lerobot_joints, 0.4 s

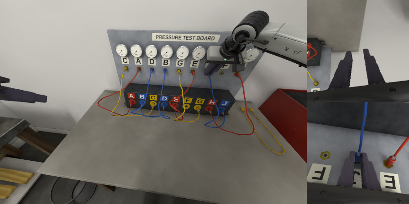R joints 104 52 -90 92 -110 78 -127, 634 -330 244, 59 -13 -79, 21 98 0, 14. L joints 117 90 -87 131 -97 82 -139, 439 370 265, 64 -1 -76, 0 100 0, 26. Torso joints 360. Base. Head -4 42. Camera 149 -5 487, 74 -5 -67, -7 -100 0
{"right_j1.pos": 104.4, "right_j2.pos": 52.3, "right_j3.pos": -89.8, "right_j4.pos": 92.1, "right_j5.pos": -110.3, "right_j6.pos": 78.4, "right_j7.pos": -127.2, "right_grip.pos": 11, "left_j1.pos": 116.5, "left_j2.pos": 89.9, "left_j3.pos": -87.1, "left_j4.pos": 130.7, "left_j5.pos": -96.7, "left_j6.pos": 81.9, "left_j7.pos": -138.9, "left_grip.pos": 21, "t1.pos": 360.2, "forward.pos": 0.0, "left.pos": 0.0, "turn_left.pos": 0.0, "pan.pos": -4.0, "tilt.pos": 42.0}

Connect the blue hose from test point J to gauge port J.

{"right_j1.pos": 103.4, "right_j2.pos": 51.0, "right_j3.pos": -90.1, "right_j4.pos": 89.0, "right_j5.pos": -112.5, "right_j6.pos": 75.4, "right_j7.pos": -127.9, "right_grip.pos": 0, "left_j1.pos": 116.1, "left_j2.pos": 89.1, "left_j3.pos": -87.5, "left_j4.pos": 130.0, "left_j5.pos": -97.0, "left_j6.pos": 81.6, "left_j7.pos": -138.8, "left_grip.pos": 21, "t1.pos": 360.2, "forward.pos": 0.0, "left.pos": 0.0, "turn_left.pos": 0.0, "pan.pos": -4.1, "tilt.pos": 42.0}
